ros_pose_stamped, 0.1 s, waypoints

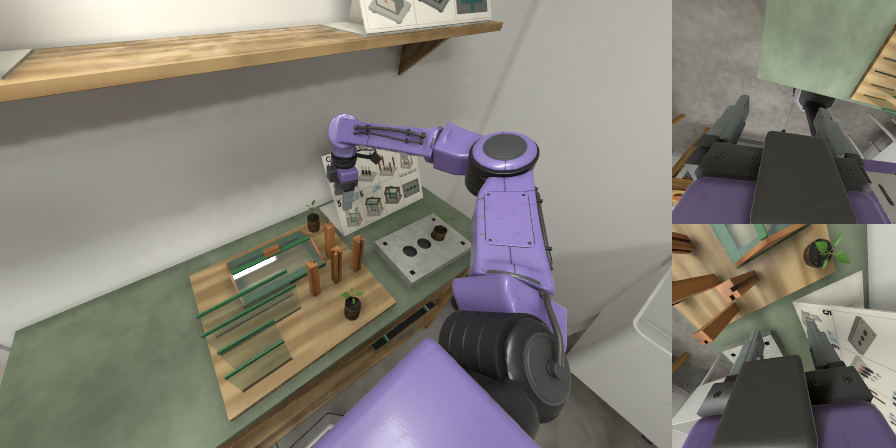R 557 -407 212, 0 0 -100, 95 -31 0, 63. L 399 443 380, 0 0 -100, 0 -100 0, 94. Base. Head -37 46. Camera 115 -48 685, 56 -42 -72, -60 -80 0
right_pose: {position: {x: 0.5570, y: -0.4068, z: 0.2119}, orientation: {x: -0.810, y: -0.587, z: -0.001, w: 0.001}}
right_gripper: {position: 0.0629}
left_pose: {position: {x: 0.3986, y: 0.4425, z: 0.3798}, orientation: {x: 1.000, y: 0.000, z: 0.000, w: 0.000}}
left_gripper: {position: 0.0940}
base: {forward: 0.0000, left: 0.0000, turn_left: 0.000}
head: {pan: -0.644, tilt: 0.800}

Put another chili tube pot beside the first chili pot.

right_pose: {position: {x: 0.5572, y: -0.4081, z: 0.2119}, orientation: {x: -0.808, y: -0.590, z: -0.001, w: 0.002}}
left_pose: {position: {x: 0.3983, y: 0.4426, z: 0.3800}, orientation: {x: 1.000, y: 0.000, z: 0.000, w: 0.000}}
base: {forward: 0.0000, left: 0.0000, turn_left: 0.085}
